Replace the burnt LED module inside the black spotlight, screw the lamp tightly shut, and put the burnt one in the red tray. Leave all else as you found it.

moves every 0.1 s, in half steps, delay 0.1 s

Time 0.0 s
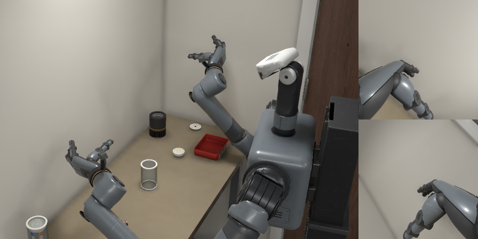C530 R528704737445506583577466554096t517487622i529606624m506607625r482607621e584785680 L441727602513490599596476485096t517513622i529394623m506393625r482393621e518774505

hold
R500498500 L500498500
R500490500e500490500 L500490500e500490500
R500480500e502480499 L500480500e500480500
R502470499e502470499 L502470499e500470500
R502464499e502464499 L502464499e500464500
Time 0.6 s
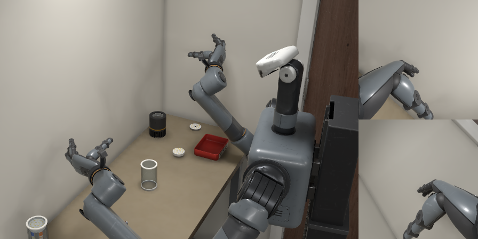C530 R528702737445506583577466554096t517487622i529606624m506607625r482607621e584783680 L441725602513490599596476485096t517513622i529394623m506393625r482393621e518772505

R500456500e497458502 L500456500e499458498
R500448500e491454504 L500448500e494454499
R500450500e492454503 L500450500e494454499
R500456500e498458501 L500456500e500456500
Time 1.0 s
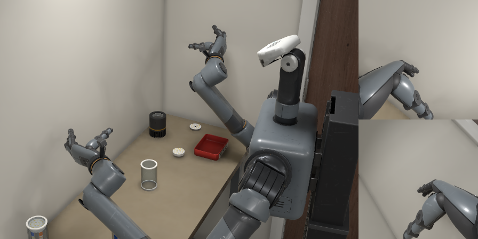C530 R528693737445506583577466554096t517487622i529606624m506607625r482607621e583774680 L441716602513490599596476485096t517513622i529394624m506393625r482393621e518763505

R500460500e502460499 L500460500e500460500
R500458500e500460500 L500458500e500460500
R500458500e500458500 L500456500e500458500
R500456500e500458500 L500456500e500458500
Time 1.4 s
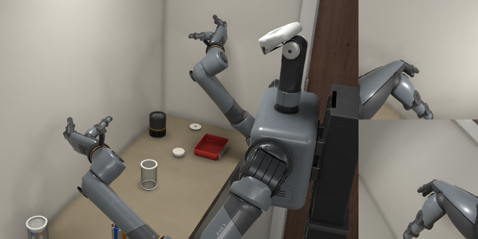C530 R528683737445506583577466554096t517487622i529606624m506607625r482607621e582765680 L441706602513490599596476485096t517513622i529394623m506393625r482393621e517754505

R502458499e502458499 L502458499e502458499
R502458499e502458499 L502458499e500458500
R500460500e503460498 L500460500e500458500
R500458500e500458500 L500458500e500458500
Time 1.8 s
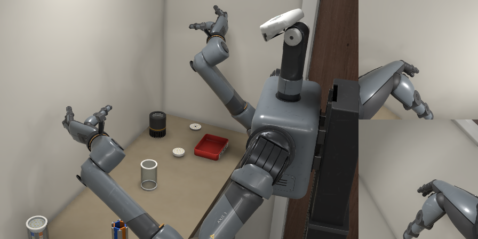C530 R528674737445506583577466554096t517487622i529606624m506607625r482607621e582756680 L441697602513490599596476485096t517513622i529394624m506393625r482393621e517745505

R500460500e502460499 L500460500e500460500
R500458500e500458500 L500458500e500458500
R500458500e500458500 L500458500e500458500
R500456500e500458500 L500456500e500458500
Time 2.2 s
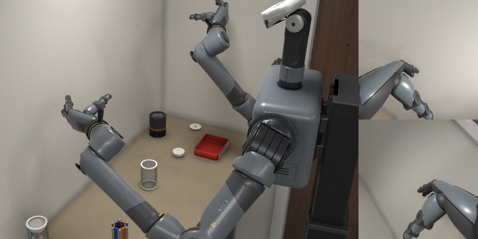C530 R528665737445506583577466554096t517487622i529606624m506607625r482607621e582747680 L441688602513490599596476485096t517513622i529394624m506393625r482393621e517736505

R500458500e502458499 L500458500e500458500
R500458500e502458499 L500456500e500458500
R500458500e500458500 L500458500e500458500
R502458499e500458500 L500458500e500460500
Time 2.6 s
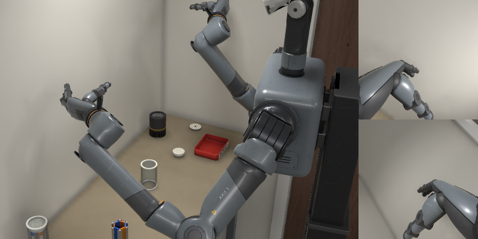C530 R528656737445506583577466554096t517487622i529606624m506607625r482607621e582738680 L441679602513490599596476485096t517513622i529394624m506393625r482393621e517726505

R502460499e503460500 L500460500e500460500
R500460500e502460499 L502460499e502460499
R500462500e503460498 L502462499e503460500
R500466500e509462496 L500466500e506462501
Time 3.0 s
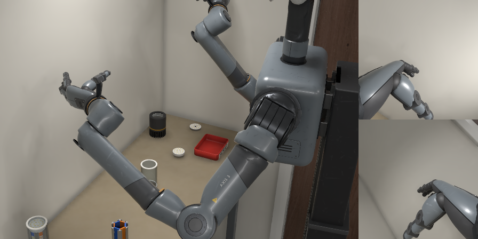C530 R528647737445506583577466554096t517487622i529606624m506607625r482607621e582729680 L441670602513490599596476485096t517513622i529394624m506393625r482393621e517717505

R500476500e511468495 L500476500e506470501
R500486500e505482497 L501486502e504482502
R500494500
hold
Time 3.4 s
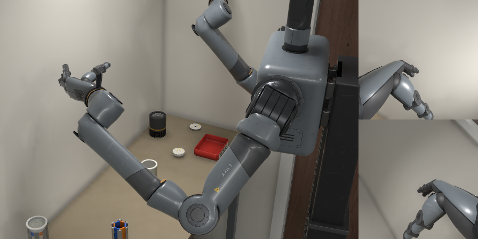C530 R528642737445506583577466554096t517487622i529606624m506607625r482607621e584722679 L441665602513490599596476485096t517513622i529394623m506393625r482393621e518711505

hold
hold
hold
hold
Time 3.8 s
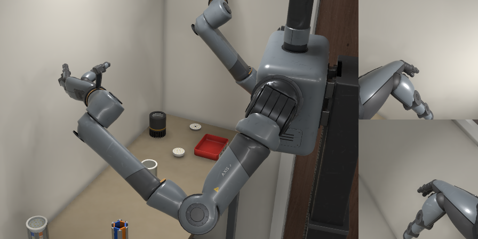C530 R528641737445506583577466554096t517487622i529606624m506607625r482607621e584722679 L441665602513490599596476485096t517513622i529394624m506393625r482393621e518711505

Rr500497501
Rr502477499
Rr505443481
Rr505439456
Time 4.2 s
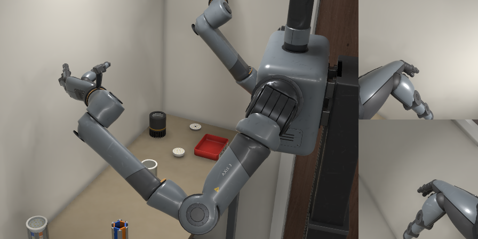C530 R528641737445506583577466554096t517487622i529606624m506607625r483601622e584722679 L441665602513490599596476485096t517513622i529394624m506393625r482393621e518711505

Rr503459450
hold
hold
Rr500500494
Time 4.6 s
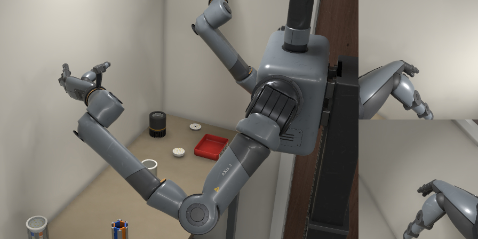C530 R528641737445506583577466554096t517487622i529606624m506607625r487540573e584722679 L441665602513490599596476485096t517513622i529394624m506393625r482393621e518711505

hold
Lr500504501
Rr500500499 Lr502523500
Lr505557482
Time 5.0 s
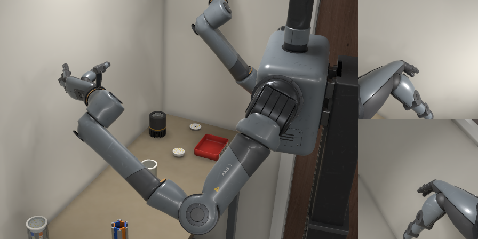C530 R528641737445506583577466554096t517487622i529606624m506607625r487540567e584722679 L441665602513490599596476485096t517513622i529394624m506393625r482394621e518711505

Lr505561457
Lr503542450
hold
hold
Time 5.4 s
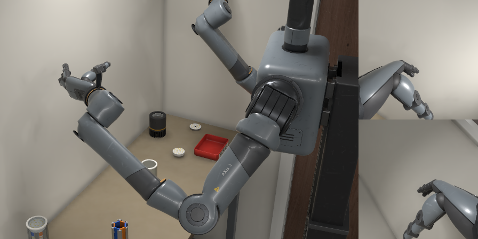C530 R528641737445506583577466554096t517487622i529606624m506607625r487540567e584722679 L441664602513490599596476485096t517513622i529394624m506393625r487459584e518711505

Lr500500494
R500504500499500498500t500504501i500497501m500496500 L502504499t500496501i500503501m500504500r500499496
R496516501497498495500t500509502i499491501m500491500 L506514498498498501500t500491502i499509501m500509500
R490534500493494490500t500511501i499489501m500488500 L516530498494498502500t500497501i500505501m500501500r500499498
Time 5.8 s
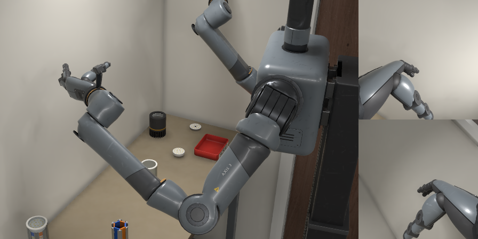C530 R528642737445507583577466554096t517488622i529606624m506606625r487540567e584722679 L441665602513490599596476485096t517512622i529394624m506394625r487460568e518711505

R482558498487490482500t500508501i499494500m500495500 L528556498490496502500t500486503i499508501m500508500r500500498
R476578500483488475500t500505500i500497500m500495500e537512479 L537576496486494505500t500496500i500502500m500503500r500500499
R471590501480488472500t500506501i500497500m500497500r500500499e539510480 L541586496485494506500t500496500i500504500m500505500
R471594501480488472500t499500500i500499500m500499500e536508477 L543590495485494506500i500499500
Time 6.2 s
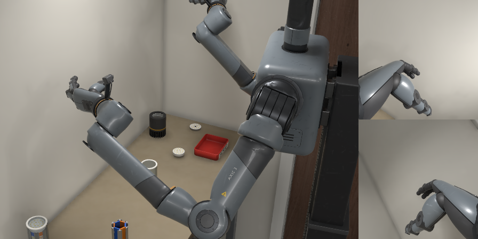C530 R524654737441521578569462562081t517498624i528595625m506597625r487540567e589725675 L446676601510497599597477489081t517501625i528404625m506402625r487460566e526714501

R468596500479486471500t500499500m500499500e529508479 L544594496485494506500t500486501i499508501m500509500r500500499
R467594501479486471500t500498499e523506484 L542594497483494507500t500500499i500501500m500502500r500500501
R467594501479486471500r500500501e518504487 L542594497482494505500t500489501i500506500m500505500r500500499
R467594501479486471500e513502491 L542592497483494504500t500507499i500497499m500497500r500500501
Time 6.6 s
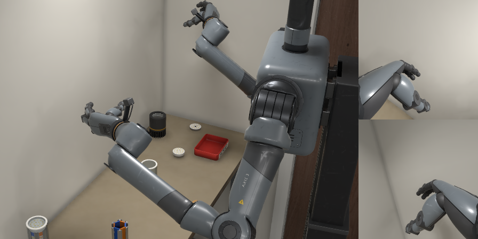C530 R517675736441544567553459574078t517499624i528594625m506595625r487540566e596726671 L455696600505509599598481497070t517494625i528409626m506408625r487460566e540717497

R467596501479486471500e511500495 L544592496485494506500
R467594501479486471500e503500498 L544594496485494506500
R467594501479486471500e498500501 L544594496483494504500
R467596501479486471500e493500505 L542592497483494504500i500499500
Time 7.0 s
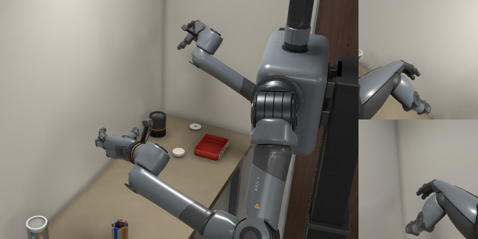C530 R510697736447566553536461585078t517499623i528594625m506594625r487540567e598726670 L465717599500521598599486503078t517500624i528406625m506405625r487460567e553719494

R468596503479486471500e489500505 L542592497483494504500
R465596503479486471500e483498507 L544594496483494507500
R465594503479486471500e478496511 L544594496483494507500
R467594501479486471500e475496513 L545594498483494504500
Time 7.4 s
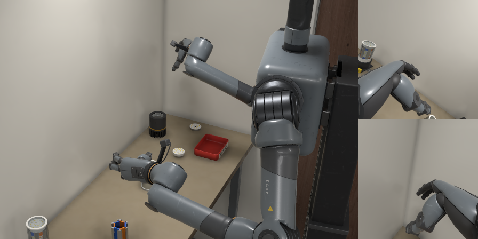C530 R503718736459583537519468593078t517499623i528594625m506594625r487540567e596726671 L474737599494533594599491510080t517501624i528405625m506405625r487460567e564719494

R467596501478486472500e470496513 L543594499483494504500
R465598503478486472500 L542594497483494504500
R465598503480486472500 L539596497485494506500
R464596501480486472500 L532596497488494504500
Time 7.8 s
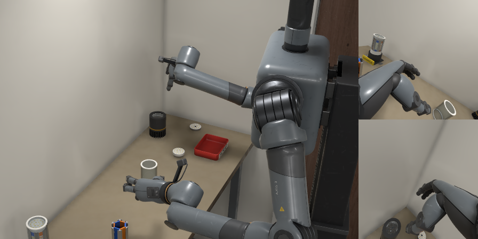C530 R496740735476595519503481598078t517499623i528594625m506594625r487540567e589725674 L483758598488544589599496515080t517501624i528405625m506405625r487460567e574720498

R464594501480488472500 L525594497491496501500
R468582500483488475500 L516582498494498502500
R477562499487492482500 L506562498
R487536502493496490500 L502538499
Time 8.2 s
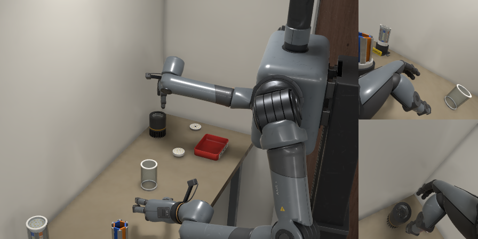C530 R489760735495600503491496599078t517499623i528594625m506594625r487540567e579724676 L489778597484549586598500518080t517501624i528405625m506405625r487460567e574722501

R496514501 L502516499
hold
hold
R500500500
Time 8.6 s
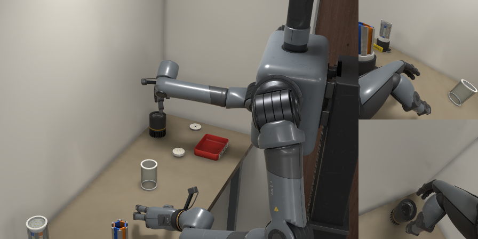C530 R488765735500600500489500599078t517499623i528594625m506594625r487540567e575723676 L489783597484550585598500518080t517501624i528405625m506405625r487460567e572723501

R498504501t500501500i500498500m500499500
R495512503t500502500m500498500
R493524505
R490534507m500499500
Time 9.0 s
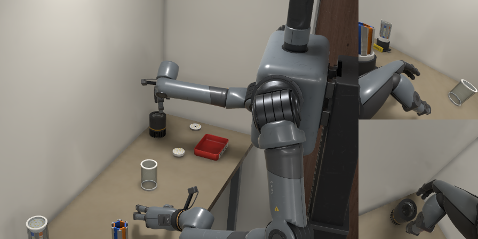C530 R488766735500600500489500599077t517500623i528593625m506593625r487540567e575723676 L489783597484550585598500518080t517501624i528405625m506405625r487460567e572723501

R491540509e492496506
R495538506
R500532503
R502526499
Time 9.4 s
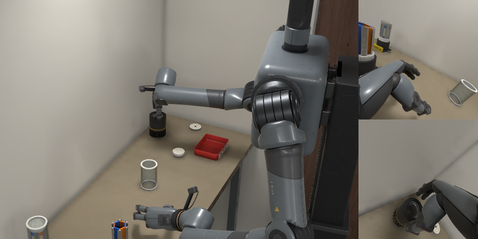C530 R486774737500600501489499599075t517501623i528593625m506593625r487540567e573722677 L489783597484550585598500518080t517501624i528405625m506405625r487460567e572723501

R502520499
hold
hold
R500500500
